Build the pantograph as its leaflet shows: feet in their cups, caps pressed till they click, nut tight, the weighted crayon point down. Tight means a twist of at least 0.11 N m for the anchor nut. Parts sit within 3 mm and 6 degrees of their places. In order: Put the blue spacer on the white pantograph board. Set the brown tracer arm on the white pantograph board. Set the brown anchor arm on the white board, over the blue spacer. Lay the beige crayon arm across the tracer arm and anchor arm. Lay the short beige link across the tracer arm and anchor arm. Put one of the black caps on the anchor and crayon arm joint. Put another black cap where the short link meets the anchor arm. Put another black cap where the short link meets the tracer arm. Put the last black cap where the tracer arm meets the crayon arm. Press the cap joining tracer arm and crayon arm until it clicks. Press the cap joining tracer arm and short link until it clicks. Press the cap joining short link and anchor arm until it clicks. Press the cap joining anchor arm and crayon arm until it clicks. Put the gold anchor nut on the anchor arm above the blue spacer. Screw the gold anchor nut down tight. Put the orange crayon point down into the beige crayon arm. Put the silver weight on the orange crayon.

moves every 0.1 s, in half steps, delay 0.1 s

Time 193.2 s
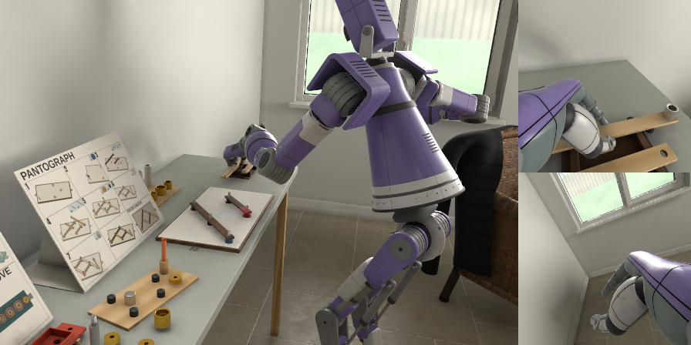C518 R610608767428558538547500588019t515523624i515571626m507544574r490540566e694574684 L483642717513584553597500476007t515468624i516436625m506456565r490462559e515613612

L493448439500516500500
L489458422500520500500e456490418
L487466416499522498500
L488474411499524498500
L487476408500524500500
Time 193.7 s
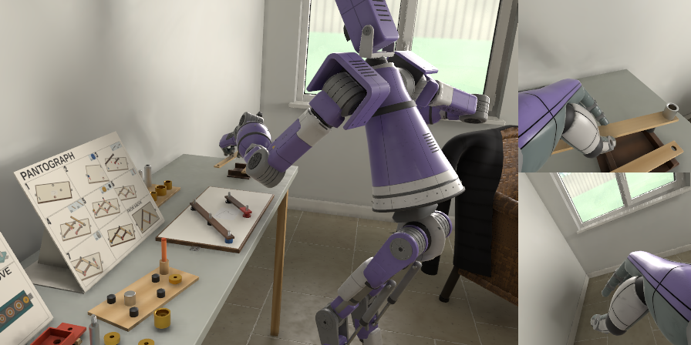C518 R610608767428558538547500588019t515523624i515571626m507544574r490540566e694574684 L480630700521584551592500462007t515468624i516436625m506456565r490462559e506610591

L487480409500522500500
L487484409499522498500
L487488408499522498500
L487488408500522500500
L487486409500522500500
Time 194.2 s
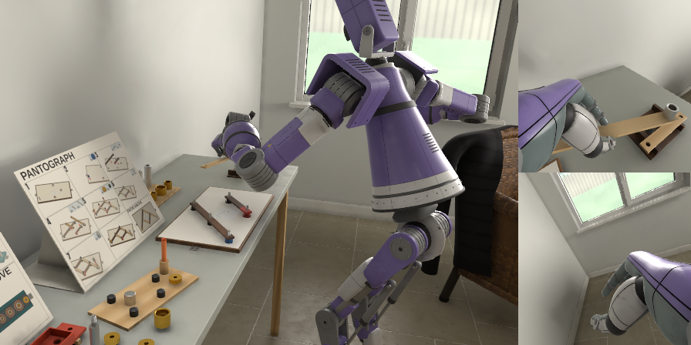C518 R610608767428558538547500588019t515523624i515571626m507544574r490540566e694574684 L477625676530584545583500444007t515468624i516436625m506456565r490462559e501602566

L487488409499520498500
L485488408499522498500
L485492408499522498500
L487496408500522500500
L489502409500520500500
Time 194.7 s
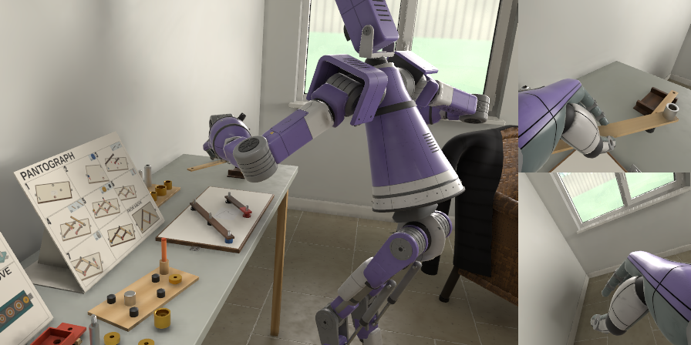C518 R610608767428558538547500588019t515523624i515571626m507544574r490540566e694574684 L474622652538584539571500430007t515468624i516436625m506456565r490462559e500585544

L487506409499520498500
L488510413499522498500
L502526441500518500500
L515542468500512500500
L513532489500506500500
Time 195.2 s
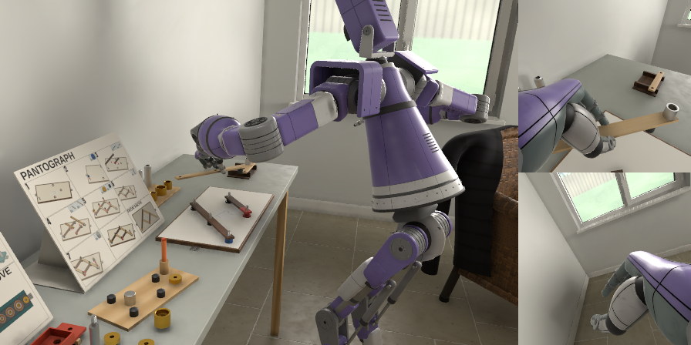C518 R610608767428558538547500588019t515523624i515571626m507544574r490540566e694574684 L473626632544584532558500419007t515468624i516436625m506456565r490462559e504574534

hold
L502500499
hold
hold
L514510498e501490496
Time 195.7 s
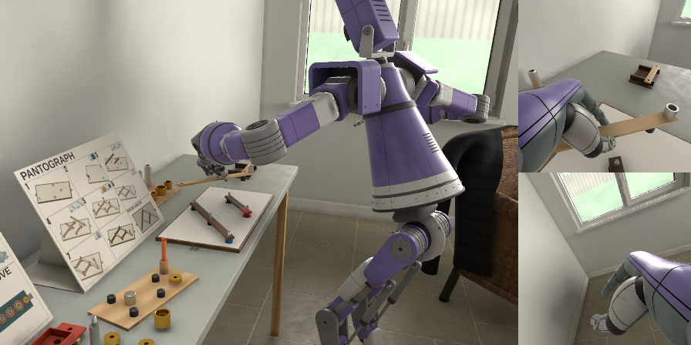C518 R610608767428558538547500588019t515523624i515571626m507544574r490540566e694574684 L474629631545584531557500418007t515468624i516436625m506456565r490462559e504575534

L530522494e503482491
L540528493499498498500
L540528493
L532530494498498501500
L520528498
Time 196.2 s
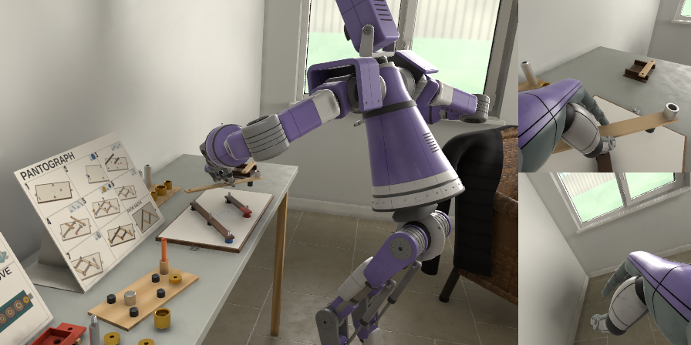C518 R610608767428558538547500588019t515523624i515571626m507544574r490540566e694574684 L482635629545584531558500418007t515468624i516436625m506456565r490462559e505571531

L510518499
hold
hold
hold
L500502500
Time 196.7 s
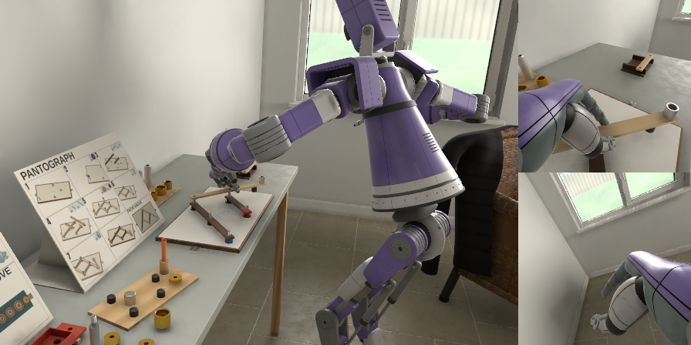C518 R610608767428558538547500588019t515523624i515571626m507544574r490540566e694574684 L484638629544584531558500419007t515468624i516436625m506456565r490462559e506572531

L500508500
L500510500
L498510501
L498510501
L500512500
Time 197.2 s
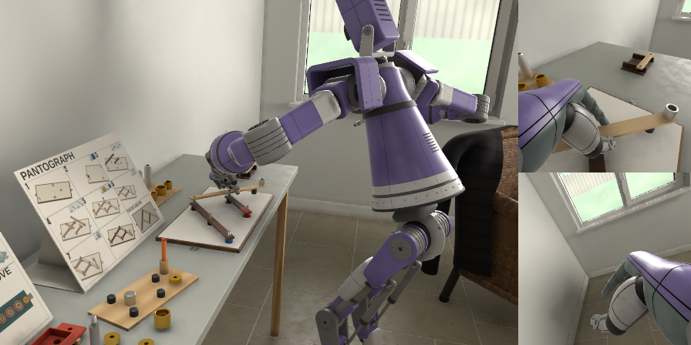C518 R610608767428558538547500588019t515523624i515571626m507544574r490540566e694574684 L484640629544584531558499418007t515468624i516436625m506456565r490462559e507575532

L500512500
L500512500
L500510500
L500510500
L500508500
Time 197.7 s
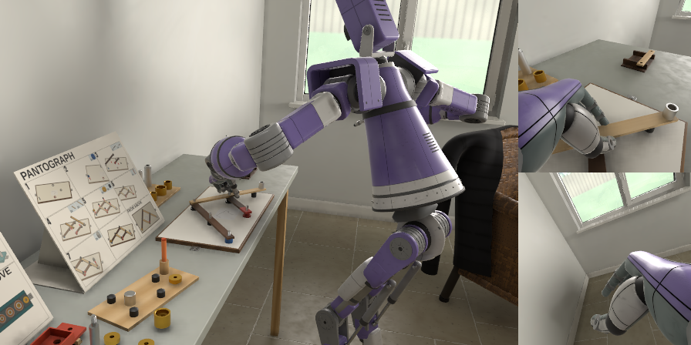C518 R610608767428558538547500588019t515523624i515571626m507544574r490540566e694574684 L484643629544584531558499418007t515468624i516436625m506456565r490462559e507578532

hold
L500500500
hold
L500500500
hold
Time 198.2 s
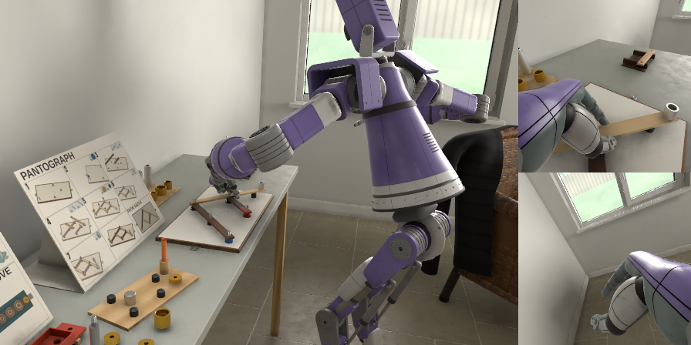C518 R610608767428558538547500588019t515523624i515571626m507544574r490540566e694574684 L484644629544584531558499419008t515469624i516435625m506456565r490462559e507578532

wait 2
Lt501493498i501507498
Lt500499500i500501500
Lt500501500i500499500
Lt500502500i500499500
Lt500502500i500498500
Lt500502500i500497500
Lt500506500i500495500m500500502r500499503
Lm500500506r500499505
Li499498500m500500506
Lt500502500m500500506r500499504
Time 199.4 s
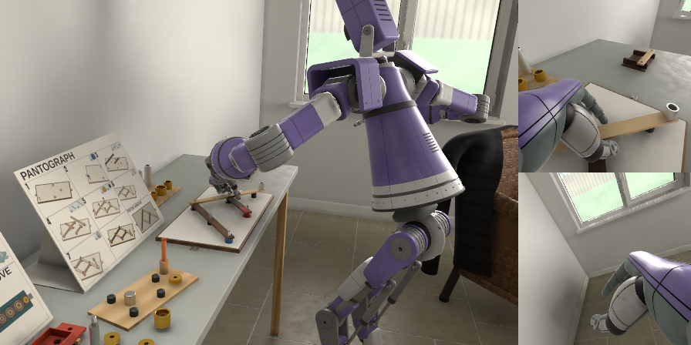C518 R610608767428558538547500588019t515523624i515571626m507544574r490540566e694574684 L484644629544584531558499419018t515476624i516429625m506457570r490461563e507578532

L497486499m500500502
L491462497m500500502r500499502
L492444513502494499500
L500438546502486499500
L510446575500478500500
